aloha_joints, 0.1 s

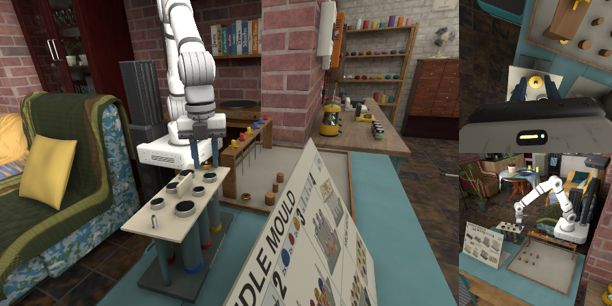R joints 49 23 102 0 55 -163, 396 -391 172, 1 0 -100, 92 39 1, 37. Torso joints 502. Base. Camera 667 -841 416, -38 84 -39, 92 40 -5
[0.863, 0.400, 1.780, 0.008, 0.959, -2.837, 0.33, 0.502, 0.000, 0.000, 0.000]

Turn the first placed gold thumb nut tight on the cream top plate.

[0.864, 0.399, 1.781, 0.009, 0.959, -2.880, 0.33, 0.502, 0.000, 0.000, 0.000]
